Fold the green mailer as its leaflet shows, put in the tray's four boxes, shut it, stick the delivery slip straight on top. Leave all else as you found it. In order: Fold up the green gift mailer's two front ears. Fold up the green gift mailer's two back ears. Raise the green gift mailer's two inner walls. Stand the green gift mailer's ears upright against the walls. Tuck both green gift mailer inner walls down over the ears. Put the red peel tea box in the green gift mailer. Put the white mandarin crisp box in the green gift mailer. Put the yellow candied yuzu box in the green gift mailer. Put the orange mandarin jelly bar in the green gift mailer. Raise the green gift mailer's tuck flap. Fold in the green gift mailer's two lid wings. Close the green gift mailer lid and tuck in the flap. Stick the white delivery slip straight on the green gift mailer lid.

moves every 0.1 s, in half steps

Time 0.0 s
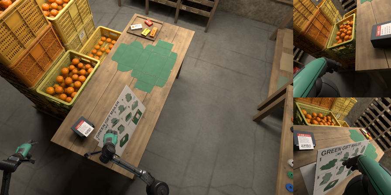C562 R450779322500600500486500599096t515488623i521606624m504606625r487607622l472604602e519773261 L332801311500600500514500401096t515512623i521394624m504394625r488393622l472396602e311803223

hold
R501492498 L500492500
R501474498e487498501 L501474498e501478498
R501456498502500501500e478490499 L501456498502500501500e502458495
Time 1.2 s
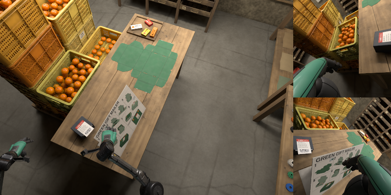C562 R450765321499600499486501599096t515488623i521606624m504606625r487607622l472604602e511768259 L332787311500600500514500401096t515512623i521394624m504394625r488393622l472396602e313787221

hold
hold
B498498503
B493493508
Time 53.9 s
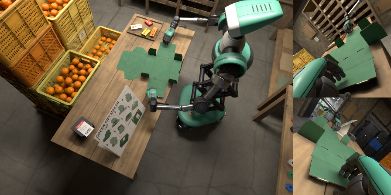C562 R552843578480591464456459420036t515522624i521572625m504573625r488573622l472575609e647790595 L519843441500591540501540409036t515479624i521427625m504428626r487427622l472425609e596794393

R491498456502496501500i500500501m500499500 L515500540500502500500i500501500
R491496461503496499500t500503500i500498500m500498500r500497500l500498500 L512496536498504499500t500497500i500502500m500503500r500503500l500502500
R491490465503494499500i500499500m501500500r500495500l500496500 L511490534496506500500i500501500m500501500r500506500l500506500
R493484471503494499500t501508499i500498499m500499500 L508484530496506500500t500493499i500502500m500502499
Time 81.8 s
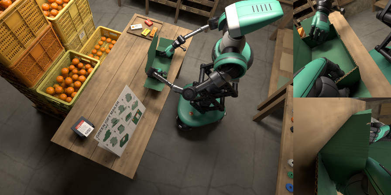C562 R537843541433569526468505405000t514538625i521552625m504553625r487551621l472551609e649794591 L533840477523596485472491405014t516468624i522438625m504440624r488439622l473439609e579789413

Lt499502500i499497500m500495501r499495500l500494501
L498500499t499504501i499496501m500495501r499495500l500494500
Li500497500
Li500498500
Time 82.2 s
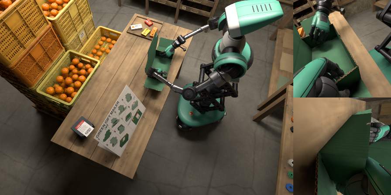C562 R537843541433569526468505405000t514538625i521552625m504553625r487551621l472551609e649794591 L533840477523596485472491405022t515472625i521435625m504435625r487434622l473432609e578789413

Lt500501500i500499500m500498500r500498500l500498500
Lt500504500i500496500m500496500r500496500l500496500
L498500499
hold
hold
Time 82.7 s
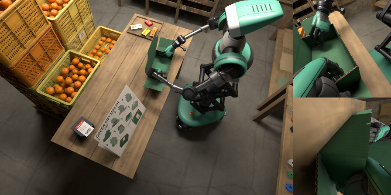C562 R537843541433569526468505405000t514538625i521552625m504553625r487551621l472551609e649794591 L533840476523596485472491405030t514476625i521431625m504431625r487430622l473428609e578789413

Rt505508498i500498499m500499499l499500500
L497498501501500503500m500499500
L488494503505502513500
L476490505508502526500
L469488506510502531500
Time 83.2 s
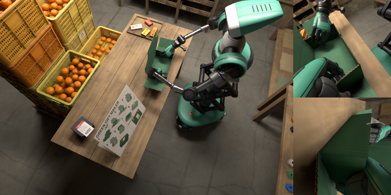C562 R537843541433569526468505405000t515538625i521552625m504553624r487552621l471551609e648794591 L530839477513598488472492404031t514476625i521431625m504430626r487430622l473428609e579789411

L469488506510502531500t501496500i500503500m500503500r500504500l499503500
L481494509508502521500t501494500i500505500m500506500r500506500l499505500
Rr501500500l501499500 L492498512t500494500i500505500r500506500l500505500
L501500513t500495500i500505500m500506500r500506500l500505500
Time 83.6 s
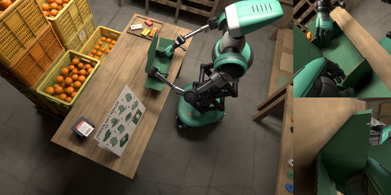C562 R537843541433569526468505405000t515538625i521552625m504553624r488552621l471551609e648794591 L525838479498600493472493404021t515471625i521435625m504435626r487435622l472432609e581789408

L503500512t500495500i500505500m500506500r500506500l500505500
L501500507t500495500i500505500m500506500r500506500l500504500
Lt500497500i500505500m500506500r500506500l500505500
Lt500500499i500506500m500506500r500506500l500504500
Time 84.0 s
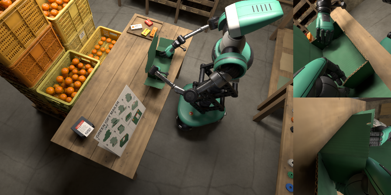C562 R537843541433569526468505405000t516538625i521552625m504553624r488552621l472550609e648794591 L526838481498600493472493404010t515466625i521441626m504442626r487443622l472438609e580790409

Rt502508497r499500500 Li500506500m500506500r500506499l500504500
Li500506500m500506500l500504500
Lt500498499i500501499m500501499r500504500l500507500
Lt501492499i500503499m501501499r500501500l500505500
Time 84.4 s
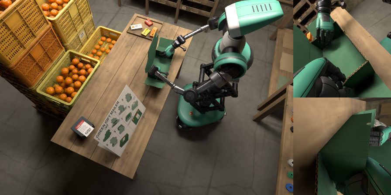C562 R537844541433569526468505405000t515538624i521552625m504553624r487552621l472550609e648794591 L526838481498600493472493404004t515467624i521448626m504449626r487449621l472444609e580790409

Lt501488498i499504498m501501499r500503500l500506500
Lt501488497m500502499r501502499
Li500504498m500503499l500503500
Lt501491497r501504499l501501500
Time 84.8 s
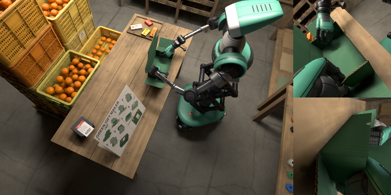C562 R537844541433569526468505405000t515538624i521552625m504553624r487552621l472550609e648794591 L526838481498600493472493404000t515461623i521449624m504449625r487449622l472449609e580790409

Lr500503499
hold
Li499504499r501503498
hold
Lr501503499
L500500500r500502499
Rt502507498r501499500l502499500 L501500498
hold
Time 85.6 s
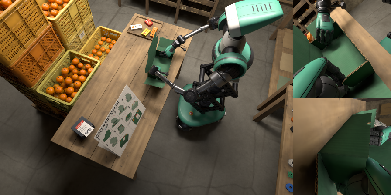C562 R537844541433569526468505405000t515538624i521552625m504553624r488552622l472550609e648794591 L526838480498600493472493404000t515461623i521450625m504450625r487449622l472449609e580790409

Lr501503499l500501500
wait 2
Lt500495499i500502500m500501500r500501499
Lt500499500i500499500m500499500r499500500l501500500
L500498500t500501500r500499500l500499500
Rl500499499 Lt500501500i500498500m500498500r500498500l500498500
L499498502t500502500i500498500m500498500r500497500l500498500
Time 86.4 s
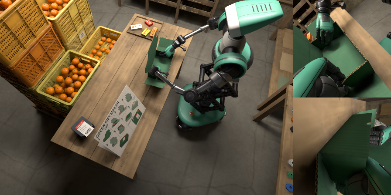C562 R537844541433569526468505405000t515538624i521552625m504553624r488552622l473550609e648794591 L526837480498600493472493404000t515463624i521448625m504448625r487448622l472448610e581790409

Lt500502500i500497500m500497500r500497500l500496500
Lt500507500i500492500m500491500r500492499l500493500
Lt500507500i500492500r501492499l500489500
Lt500504500l500493499
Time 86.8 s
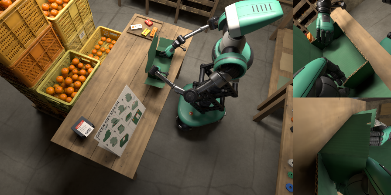C562 R537844541433569526468505405000t515538624i521552625m504553624r488552622l472550609e648794591 L526837481498600493472493404013t515469624i521441625m504440625r487440621l472441610e580790409

Lt500502500i500496500m500497500r500496500l500494499
L500498500t500503500i500495500m500495500r500495500l500494500
L500492500501500503500t500502500
L497462497508500512500t500503500i500494500m500494500r500495500l500494500
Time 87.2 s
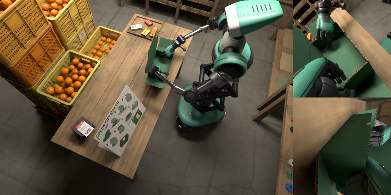C562 R537844541433569526468505405000t515538624i521552625m504553624r488552622l472550609e648794591 L526837481498600493472493404022t515472624i521436625m504435625r488434621l472433609e581790408

L491432491516498523500m500497500l500497500
Ri500499500l500499500 L483418479521498527500t500504500i500495500m500496500r500496500l500496500
L474422464523500526500l500497500
L462434443524502520500t500504500i500497500m500497500r500497500l500497500
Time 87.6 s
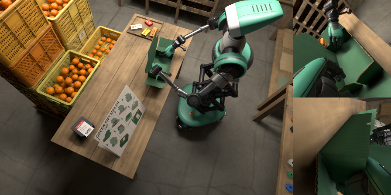C562 R537844541433569526468505405000t515538624i521553625m504553624r488552622l472550609e648794591 L522821477480598507473501404030t515476624i521430625m504430625r488430621l472428609e585788398

L453446424524504515500t500504500i500497500m500497500r500497500l500497500
L451462410523506513500m500497500r500497500l500497500
L456478403523506513500t500503500i500497500m500497500r500497500l500497500
L464494396523508513500
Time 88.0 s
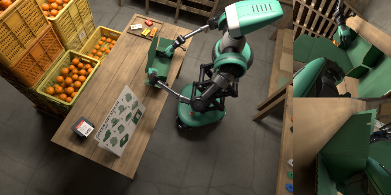C562 R537844541433569526468505405000t515538624i521553625m504553624r488552622l472550609e648794591 L512812460471592525469516406038t515479624i521427625m504427625r488426621l472424609e589785390

L469510394521508512500t500502500m500498500r500498500l500498500
L473530409523508508500
Ri500498499m500500501 L479552431523510504500
L487576457522512499500
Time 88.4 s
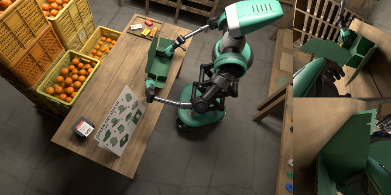C562 R537844541433569526468505405000t515538624i521553625m504553625r488552622l472550609e648794591 L506817441468584543461530413041t515481624i521425625m504425625r488424621l472422609e591786389

L496590480520512496500
Rm500499499 L504578515515508496500
L512554543511506496500
L516536558505504498500
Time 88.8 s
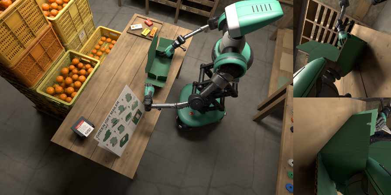C562 R537844541433569526468505405000t515538624i521553625m504553625r488552622l472550609e648794591 L507832443473578556457542420041t515481624i521425625m504425625r488424621l472422609e587789398

L518524563505504498500e506518516
L515500559508504497500
L513474554511506496500
Rr499499499 L513460554511506494500
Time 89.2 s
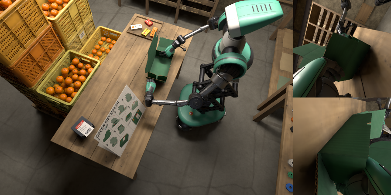C562 R537844541433569526468505405000t515538624i521553625m504553625r488552622l472550609e648794591 L510833455477576561455547424041t515481624i521425625m504425625r488424621l472422609e588793401

L514458557510506493500
Rl501499499 L517464560509504495500
L517472565506502496500
L518484567i500500501
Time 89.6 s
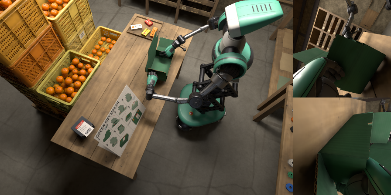C562 R537844541433569526468505405000t515538624i521553625m504553625r487552621l472550609e648794591 L514825468482573566455553429041t515481624i521425625m504425625r488424621l472422609e589795403

L519494570498500499500
L520508566491496500500e511512505
L519518559485492504500i501500500r500501500l500501500
Rt501507498i500496499l500501501 L518524543478488510500t500499500i501495500m500501500
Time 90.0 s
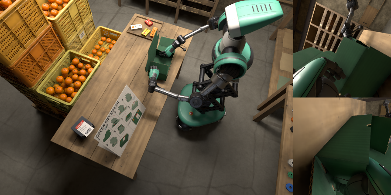C562 R537844541433569526468505405000t515538624i521554625m504553624r487551621l473549608e648794591 L518825481479576561456549424038t515481624i520431624m504425625r488424621l472422609e591797405

L517532525471486515500t500498500i501496501m500502500r500502500l500502500
L513536515468484516500t501496500i501498501m500501500
L507534508472484518500t501492499i500505500m500501500r500506500l500506500
L503530503474484519500t500495499i500506499
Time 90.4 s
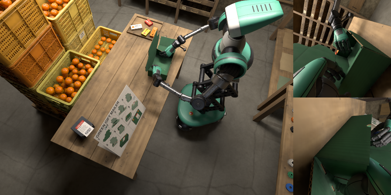C562 R537844542433569526468505405000t515539624i521554626m504553624r487551621l472551609e649794591 L520831485464583542461528412035t515477624i521428625m504426625r488427621l472425609e595798400

L500528500476486520500i500504500
L499532497480486520500
L498534495482486520500
L497532492485488519500t500498500i501505499
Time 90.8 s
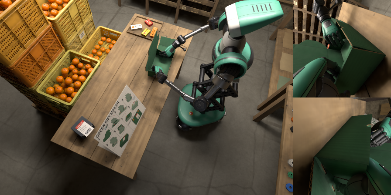C562 R537844541433569526468505405000t515539624i521554626m504553624r487551621l472551609e649794591 L520835485449582527468510406032t515474623i520427625m504427625r488431621l472429609e599798397

L495528491487488518500t500495500i501508499m500502500r500502500l500502500
L497526492489490519500t501494500i500509499
L498526490490490517500t501494499i500509499m500503500r500502500l500502500
L494530489492492514500t500495499i500510499r500501500
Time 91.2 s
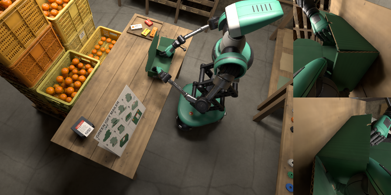C562 R537844541433569526468505405000t515539624i521554626m504553624r487551621l472551609e649794591 L520839484437575517475501403025t516469623i520428625m504429625r488433621l472431609e602800396

L490532489494496508500t500496498i500510498m500502499r500501500l500501500
L488532488493496506500t500496499i500510498m500502499r500501500
Rt503506498 L489532486493496506500i500511498
L489526486t501495499i501512498r500502500
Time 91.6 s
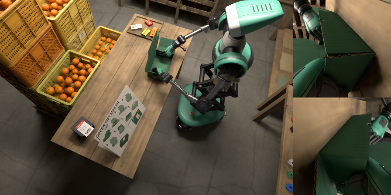C562 R537844541433569526468505405000t515539624i521553626m504553625r487552621l472551609e648794591 L519842484432572515477498403022t515466622i520428625m504430624r487433621l472432609e604801397

L490518484t501494498m500502500
L490512484t501493498i501513498
L490510484t501492497i500514497m500503499r500503499
Lt501491497i500515497
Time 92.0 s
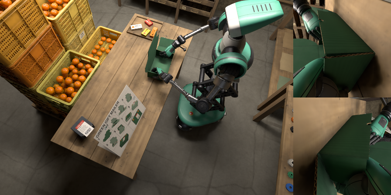C562 R537844541433570527468505405000t515538624i521553626m504553625r487552621l472551609e648795591 L519842484432572514477498403021t516466622i520428625m504430624r487434622l472432609e604801397

L491510487
Lt501489496i500516496m500503499
Lm500504499
Lt501487495i500517496
Lt501486495
Lt501485494i500517496
Lt501484494i500518496m500505499
R498500499500500500500 Lt501483493i500519495r501503499
hold
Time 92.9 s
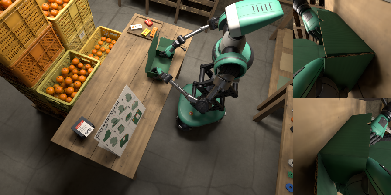C562 R537844541434570527467505406000t515538624i521553626m504553625r487552621l472551609e648795591 L518842484432572514477497403020t516465622i520429625m504431624r487435621l472432609e604801397

Lt502481492i500519495
Lt502480492i500519495
Rt501506499r501499500 Lt502479491i501520495m501505499
R498500499500500500500
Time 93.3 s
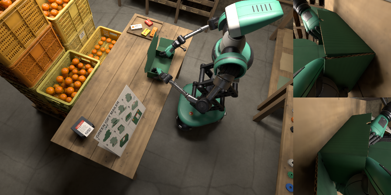C562 R537843541434570527467505406000t516538624i521553625m504553625r487552621l472551609e648795591 L518842483432572514477497403020t516465622i520429625m504431624r488435621l472432609e604801396

hold
hold
hold
Rt501505498i499498499
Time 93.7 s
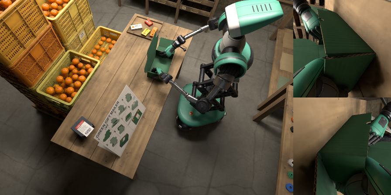C562 R537843541434570527467506406000t515538625i521553625m504553625r488552621l472551609e648795591 L518842483432572514477497403020t516465622i521430625m505432624r488435621l472432609e604801396

R498506504t500502500i500499500r500499500
R499510508499500502500t500499500i500501500m500501500r500501500l500501500
R499512508t500499500m500502500r500502500l500502500
Rt500498500i500503500m500503500r500503500l500503500
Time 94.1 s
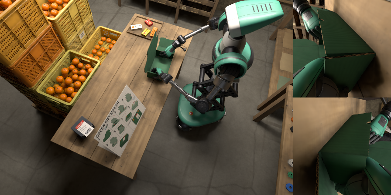C562 R537844541433569527467505406003t515536625i521554625m504554625r488553622l472552609e649795591 L518842483432572514477497403019t516465622i521430625m505432624r488435621l472432609e604801397

R498510504t500498500i500503500m500503500r500503500l500503500
Rt500498500i500503500
hold
Rt501498499i500502500m500502500r500502500l500502500
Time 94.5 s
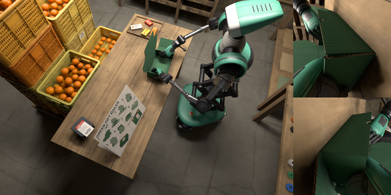C562 R537844541434570527467505406008t515534625i521557625m504557625r488556622l472554609e648795591 L518842483432572514477497403018t516465622i521431625m505432624r488435621l472432609e604801397

Rt501495499i500505500m500505500r500507500l499509500
Rl500509500
R498506504t500496500m500503501
R498506504501498503500t500495500i500504500m500504501r500504500l501505500
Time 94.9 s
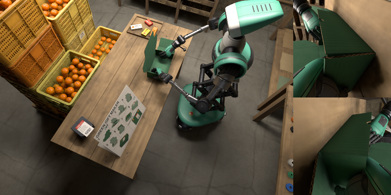C562 R537844541434570527467505406016t516530624i521562625m504561625r488562622l472563609e648795591 L518842483432572514477497403018t516465622i521431625m505432624r488435621l472432609e604801397

Rt500493500i500504500m500505500r500504500l500505500
R498496504499498502500
R499458508493498492500t500493500i500504500m500504500r500504500l500504500
R499416513488498483500i500504500m500504500r500504500l500504500
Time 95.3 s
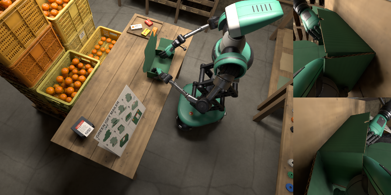C562 R537841542435572525468504405028t515523624i521566625m504567625r488567622l472569609e648793593 L518842483432572514477497403018t516465622i521431625m505433624r488435621l472432609e604801396

R500392515484498477500t500499500i500504500r500504500l500504500
R503394523483498475500t500500501i500504500m500503500r500504500l500504500 Lt502475489i499522494m500509498l500504500
R508408550482494481500e501448536 Lr500502500l500505500
R512426576481490489500t500499500i500503500m500503500r500503500l500503500
